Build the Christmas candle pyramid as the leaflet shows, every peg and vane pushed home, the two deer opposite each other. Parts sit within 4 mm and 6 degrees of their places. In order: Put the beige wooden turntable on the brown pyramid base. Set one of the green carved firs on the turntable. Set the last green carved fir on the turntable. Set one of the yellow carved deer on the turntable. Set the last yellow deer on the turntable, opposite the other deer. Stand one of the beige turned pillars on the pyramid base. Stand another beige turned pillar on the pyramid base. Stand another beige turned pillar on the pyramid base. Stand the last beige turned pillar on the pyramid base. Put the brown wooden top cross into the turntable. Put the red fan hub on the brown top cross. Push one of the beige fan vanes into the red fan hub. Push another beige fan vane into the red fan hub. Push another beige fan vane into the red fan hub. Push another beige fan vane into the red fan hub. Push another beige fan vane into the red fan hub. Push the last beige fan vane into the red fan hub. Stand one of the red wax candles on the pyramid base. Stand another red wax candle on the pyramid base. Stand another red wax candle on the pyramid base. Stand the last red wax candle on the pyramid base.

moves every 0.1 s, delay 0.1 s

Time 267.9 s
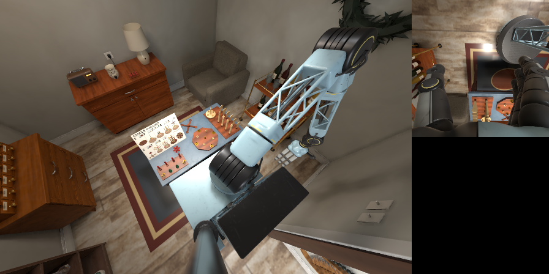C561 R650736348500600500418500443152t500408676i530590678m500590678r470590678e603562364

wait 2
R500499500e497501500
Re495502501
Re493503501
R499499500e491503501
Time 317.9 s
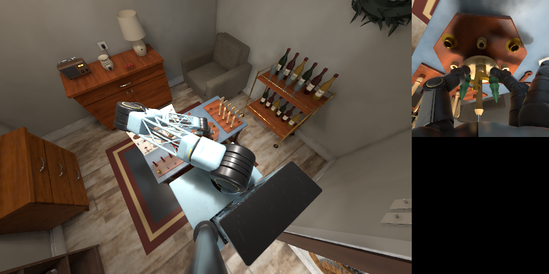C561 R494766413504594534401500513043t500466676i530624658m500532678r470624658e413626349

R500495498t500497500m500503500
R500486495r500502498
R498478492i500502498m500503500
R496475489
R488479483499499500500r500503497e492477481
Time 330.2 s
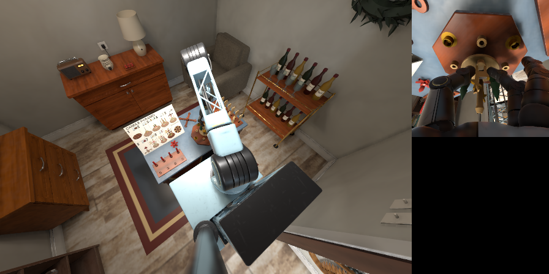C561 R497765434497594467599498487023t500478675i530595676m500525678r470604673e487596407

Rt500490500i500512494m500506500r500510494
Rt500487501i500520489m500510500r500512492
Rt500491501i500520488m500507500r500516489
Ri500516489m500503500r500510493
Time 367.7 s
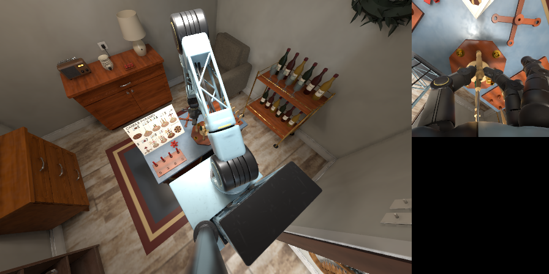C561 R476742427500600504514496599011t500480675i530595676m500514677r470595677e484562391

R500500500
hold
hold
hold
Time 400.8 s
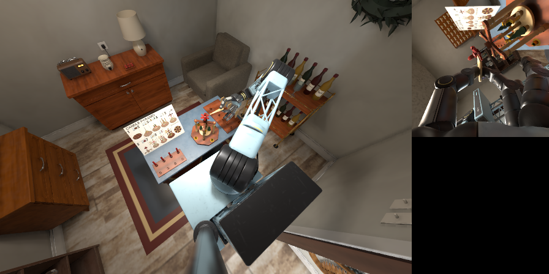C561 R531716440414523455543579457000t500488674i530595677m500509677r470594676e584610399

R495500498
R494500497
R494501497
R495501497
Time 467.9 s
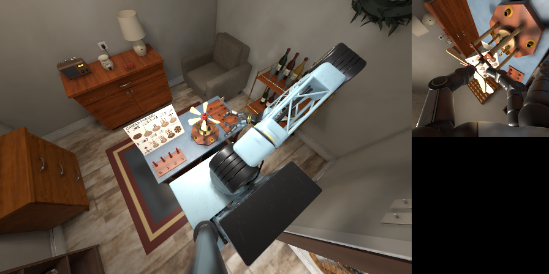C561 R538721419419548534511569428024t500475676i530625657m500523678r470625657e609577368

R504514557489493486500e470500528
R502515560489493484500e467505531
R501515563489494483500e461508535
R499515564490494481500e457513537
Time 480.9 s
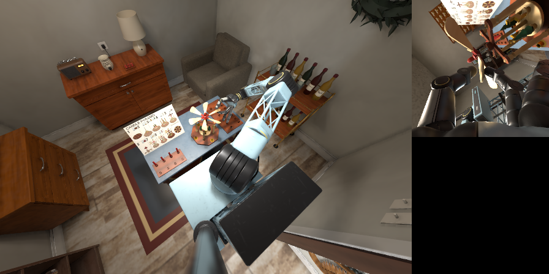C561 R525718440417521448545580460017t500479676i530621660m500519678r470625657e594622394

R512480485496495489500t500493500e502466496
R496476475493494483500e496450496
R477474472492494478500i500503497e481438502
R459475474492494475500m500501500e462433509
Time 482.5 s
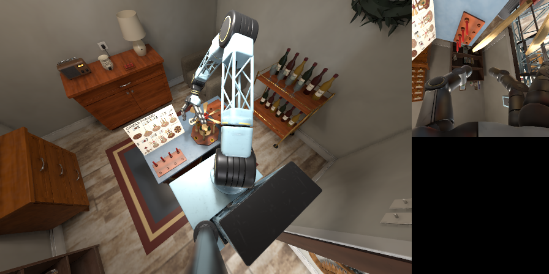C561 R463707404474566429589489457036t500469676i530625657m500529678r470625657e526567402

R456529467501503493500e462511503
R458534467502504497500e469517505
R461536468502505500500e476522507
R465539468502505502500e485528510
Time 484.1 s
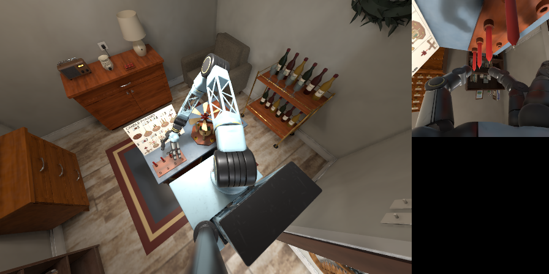C561 R418755365454564439578498438036t500469676i530625657m500529678r470624657e510612414

hold
R495507495t500503500m500497500
R490515488t500506500m500494500
R485522481
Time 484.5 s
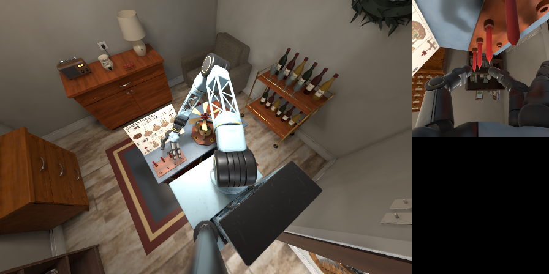C561 R417756365454564439578498438036t500469676i530625657m500528678r470624657e509613414

R483523479t500505500m500494500
R484520481t500505500m500494500
R488515486t500505500m500494500
R494508493t500505500m500494500
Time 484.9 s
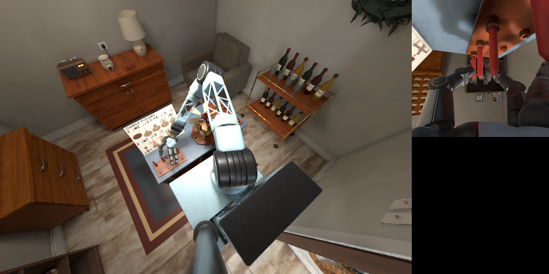C561 R411765357454564439579497438022t500476676i530625657m500521678r470624657e503623414

R498503497t500505500m500494500
Rt500505500m500494500
Rt500505500m500494500
Rt500505498m500492497
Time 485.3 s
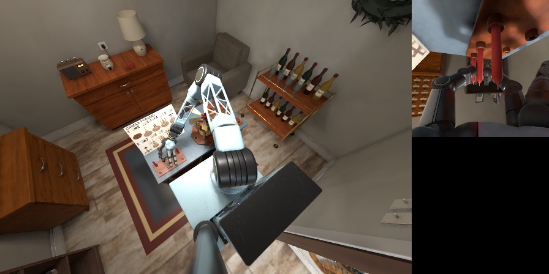C561 R409767355454564439578498438011t500481676i530625657m500515679r470624657e501625414

Rt500514493i500497503m500477488r500497503
Rt500523488i500493506m500464478r500493506
Rt500526487i500491508m500461476r500492507
Rt500526487i500492506r500492506
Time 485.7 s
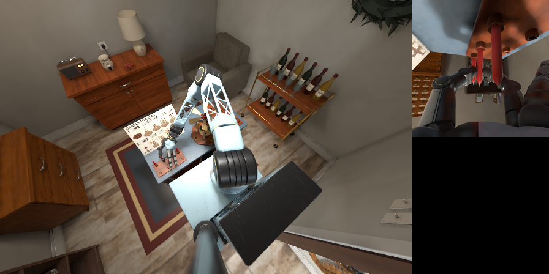C561 R409767355454564439578498438007t500483675i530622659m500513678r470622659e501625414

Ri500492506r500492506
R500498500i500493505r500492506
R500490500i500497502r500492505
R502481500500501500500
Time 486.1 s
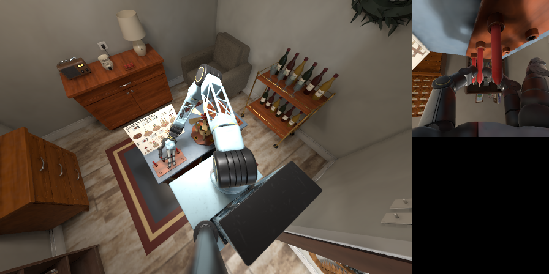C561 R409767355454564439578498438006t500483675i530609670m500513678r470612667e501625414

R512476498502504500500e524480503
R524476496504507500500r500495503
R534480496505510500500r500493504e553485504
R539486497505512500500e560492502
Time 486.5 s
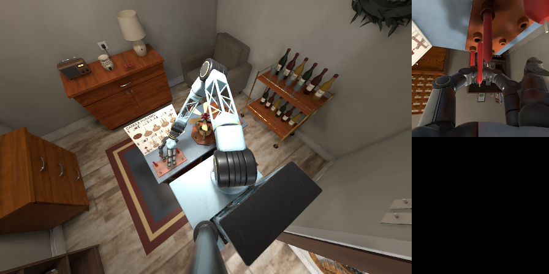C561 R414759354451566444575499434006t500483675i530605672m500513678r470605671e510618415

R540490497504513500500e568500500
R539494500504512501500e572511496
R536496502504511501500
R534498503504511500500
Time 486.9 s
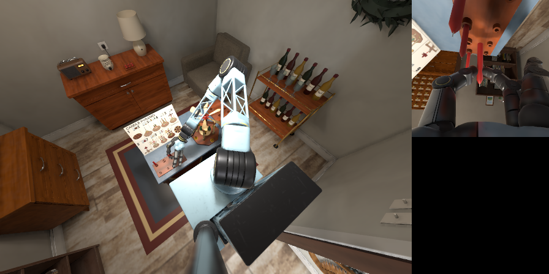C561 R430754354442570458562505422006t500483675i530605672m500513678r470599675e537617415

R533498504503511500500r500498500
R534501507503511501500
R535502510503511502500i500503498r500498501
R535503511503512501500r500497501
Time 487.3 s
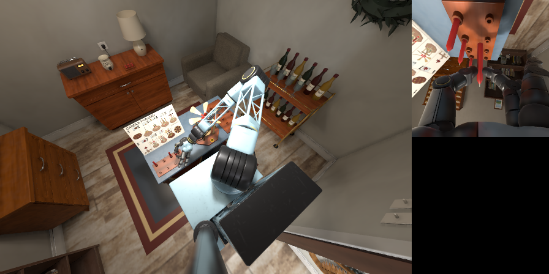C561 R444754356436571471549509413006t500483675i530605672m500513678r470597675e567626408

R537503512502512501500
R539505515501512502500
R542506519501513502500
R546506522500514503500
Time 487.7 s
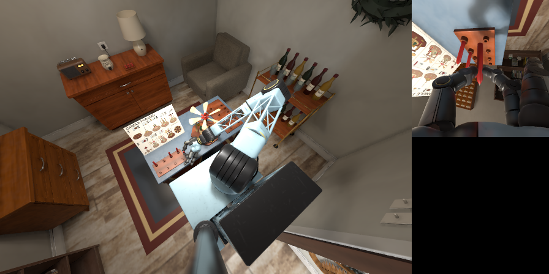C561 R459755362431570485534513407006t500483675i530605672m500513678r470594676e595634393

R550506525498514503500
R552506529497513503500
R552505532496513503500
R552503533495512504500
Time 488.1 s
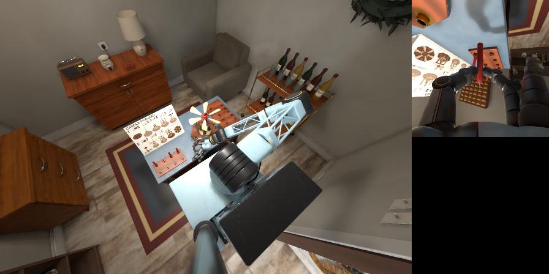C561 R479757373426567497514512402006t500483675i530605672m500513678r470594676e617634373

R552500535495511503500
R549497539495510502500e510470488
R545495540494509502500e503472495
R539494537494507501500
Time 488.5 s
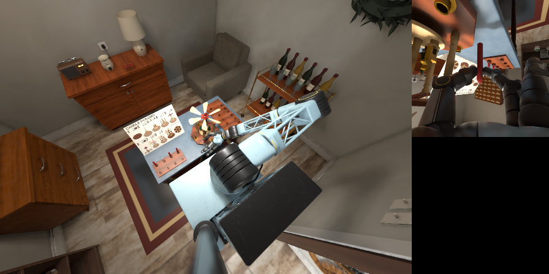C561 R500757388424564505498505400006t500483675i530605672m500513678r470594676e624624365

R531495532496505500500
R519500522498503500500
R510505513499502500500
R505504506
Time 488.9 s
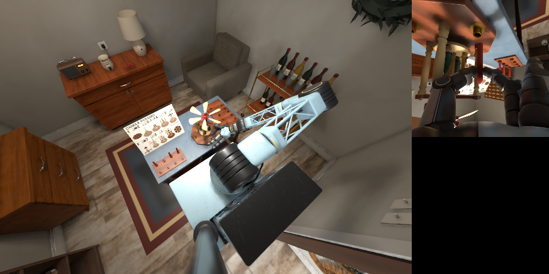C561 R514755401423564507490498401006t500483675i530605672m500513678r470594676e622614367

hold
R500500500
hold
hold
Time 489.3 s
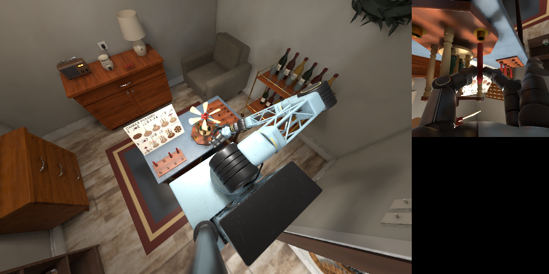C561 R515757402423564507489498401006t500483675i530606672m500513678r470594676e622615367

R500501500
R501502499
R501504499
R501504499
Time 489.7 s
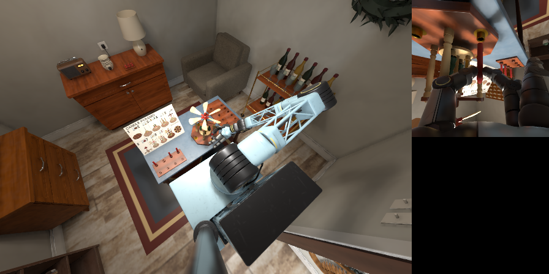C561 R515757402423564507489498401006t500483675i530606672m500513678r470594676e622615367

R501505499
R501505499
R500505500
R499505500
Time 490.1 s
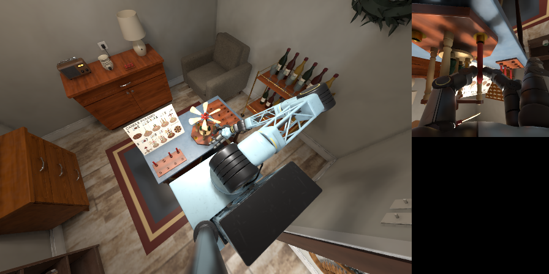C561 R515759402423564507489498401006t500483675i530606672m500513678r470594676e622617367

R499505500
R500505500
R500505500
R500505500
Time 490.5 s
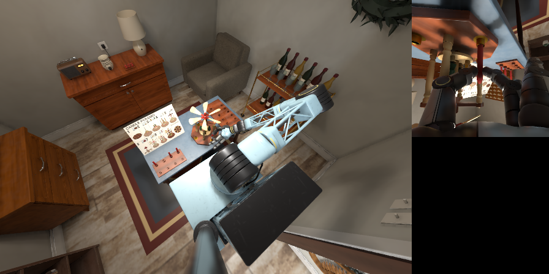C561 R515761402423564507489498401006t500483675i530606672m500513678r470594676e622619368

R500505500
R500505500
R500505500
R500505500
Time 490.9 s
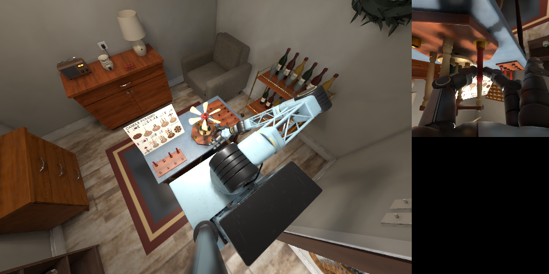C561 R515763402423564507489498401006t500483675i530606672m500513678r470594676e622621368

R500500500
hold
hold
hold
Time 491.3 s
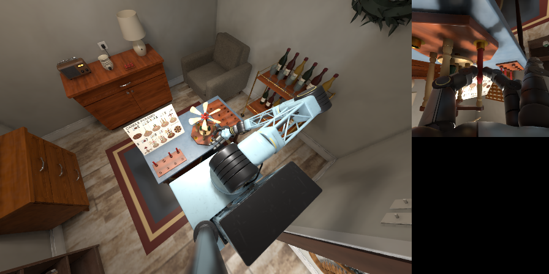C561 R515764402423564507489498401006t500483675i530606672m500513678r470594676e622621368

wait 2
Rt500521490i500502499m500466480
Rt500509497i500501499m500485494
Rt500499500i500499500m500499500
Ri500499500m500501500
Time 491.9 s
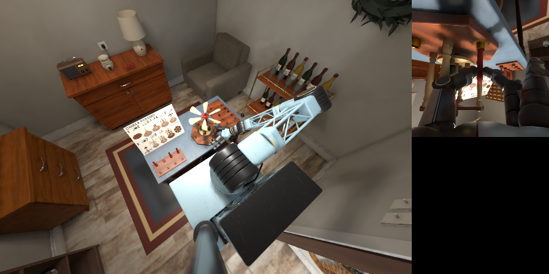C561 R515764402423564507489498401007t500483675i530606671m500513678r470594676e622621368

hold
Rt500500499i500501500m500500499
Rt500498499m500501499
Rt500495500m500503500
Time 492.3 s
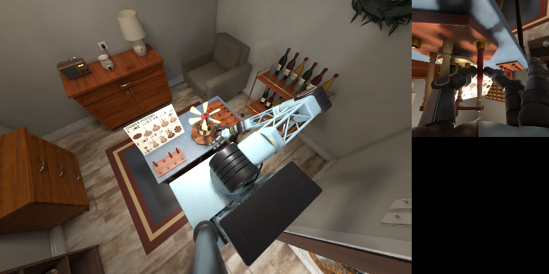C561 R515764402423564507489498401011t500481675i530606671m500516678r470594676e622621368

Rt500495500m500504500
Rt500497500i500502499r500504498
Rt500499501i500509494m500503500r500515492
Ri500507495r500517491
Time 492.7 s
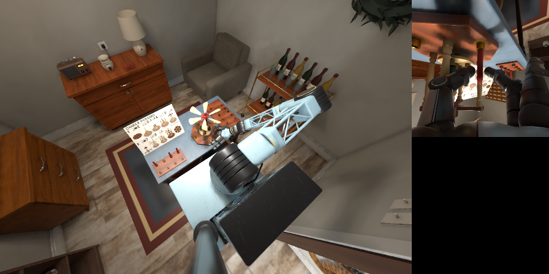C561 R515764402423564507489498401019t500477675i530607671m500519678r470596675e622621368

Ri500513490r500521487
Ri500509493r500517488
Rr500512491
R500499500t500499500i500505496m500501500r500507494
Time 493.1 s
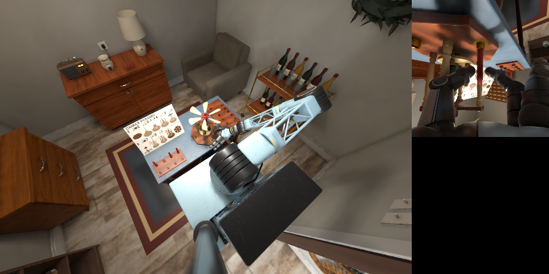C561 R515764402423564507489498401021t500477676i530616665m500521678r470619661e622621368

R506494499t500495500i500505496m500505500r500504497
R514488498t500493500i500505496m500508500
R520483495i500505496
R520480492500499499500t500496500i500505495
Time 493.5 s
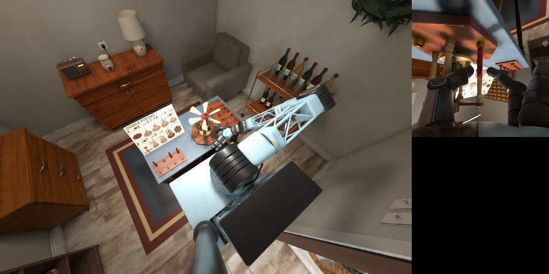C561 R519760401424564507489498401030t500472676i530620661m500526678r470625657e623618367

R509481479499496497500
R494484464499493494500i500504496
R475490455500490492500
R460494453500488492500
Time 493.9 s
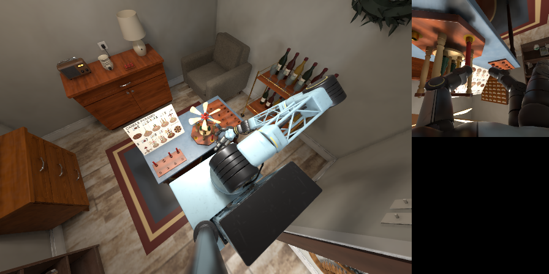C561 R521753391427569502495498400036t500470676i530621661m500529678r470625657e623606365

R450499456499488493500
R445501461499488493500i500505496
R442501465500487494500
R440501469500486494500
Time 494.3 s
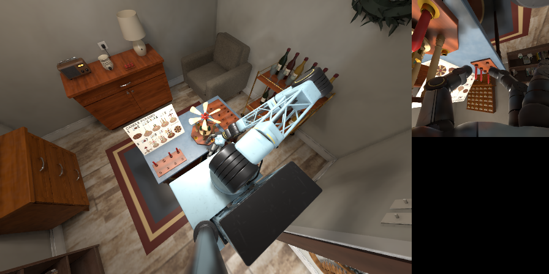C561 R500753373435575491512498401036t500470676i530623659m500529678r470625657e613605376

R445500476500487495500i500501499
R452498483500488496500
R457497488500488496500
R460496493500488497500
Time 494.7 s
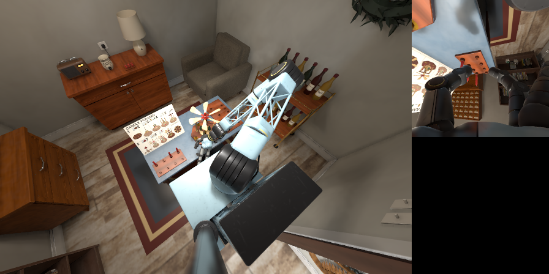C561 R479753364443579480529498404036t500470676i530625656m500529678r470625657e592608394

R463496498500488497500
R466495500501489497500
R467494501501489498500
R467496504501489498500
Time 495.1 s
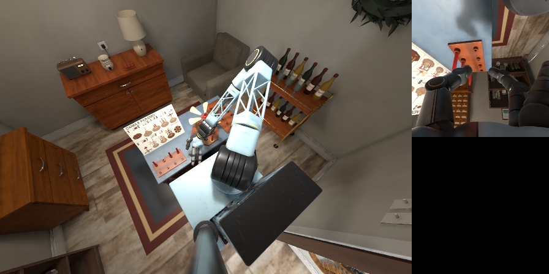C561 R464751362450582472545497411036t500470676i530625656m500529678r470625657e562601407

R468497507501488498500
R467497508501488498500e427476503
R467497508501489498500
R465499510501488498500
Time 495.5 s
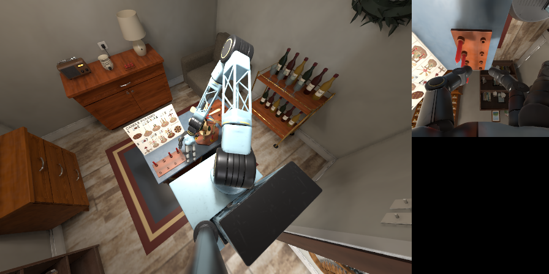C561 R451750365457584465559496419036t500470676i530625656m500529678r470625657e533591411

R461501513502486499500e433488493
R458502514502486499500e440494492
R463506510502488498500e447500492
R470509507501491499500e455505493
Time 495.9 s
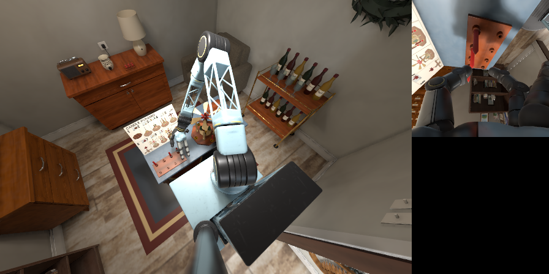C561 R435751370466585460573497432036t500470676i530625656m500529678r470625657e506586408

R481508503501495499500e472506495
R493503501501498500500e489502498
R500500500e499500500
Re501500500
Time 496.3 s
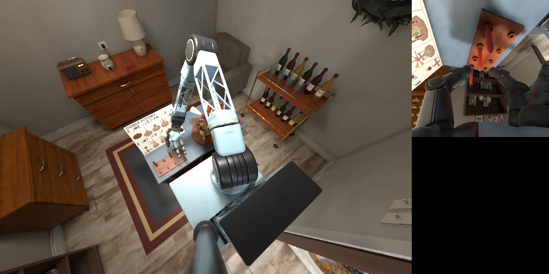C561 R428753371470586458577497437036t500470676i530625656m500529678r470625657e493587406

hold
hold
hold
R500500500
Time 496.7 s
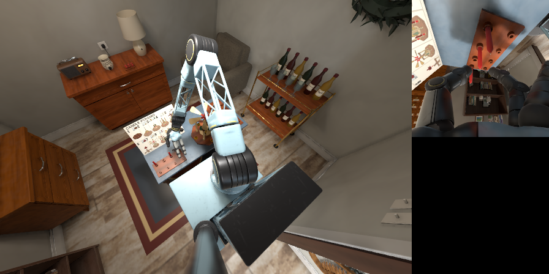C561 R428753371469586459577497437036t500470676i530625656m500529678r470625657e493587406

Rt500501500m500499500
R497506498t500505500m500495500
R495513494
R492521490t500505500m500495500
R490526488t500505500m500495500
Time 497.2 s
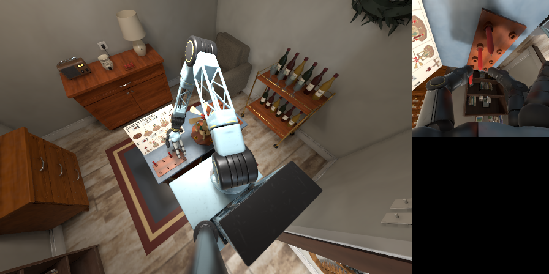C561 R427755370469586459577497437029t500473676i530625656m500525678r470625657e492589406

R491525489t500505500m500495500
R493519491t500505500m500495500
R496510495t500505500m500495500
Rt500505500m500495500
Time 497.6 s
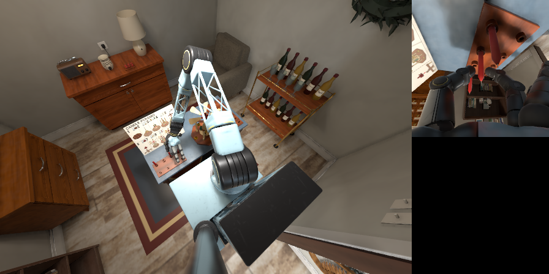C561 R424765365470586458577497437019t500478676i530625656m500520678r470625657e488599407

Rt500505500m500495500
Rt500505500m500495500
Rt500503499i500499501m500495498
Rt500512494i500496504m500480490r500497502
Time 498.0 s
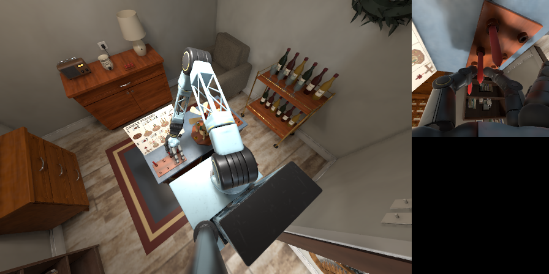C561 R423766365469586459577497437011t500482676i530625656m500516679r470625657e487600408

Rt500521489i500493506m500466481r500493506
Rt500526486i500492507m500462477r500492506
Rt500524487i500490508r500492506
Rt500524488i500492506m500462478r500492506
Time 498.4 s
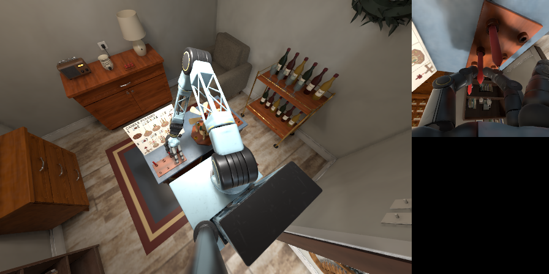C561 R423766365469586459577497437007t500484675i530618663m500514677r470619662e487600408

R500499500i500493505r500492505
R500491500r500492505
R500482501i500497502r500492505
R502475511499495501500i500497502r500492505e505476496
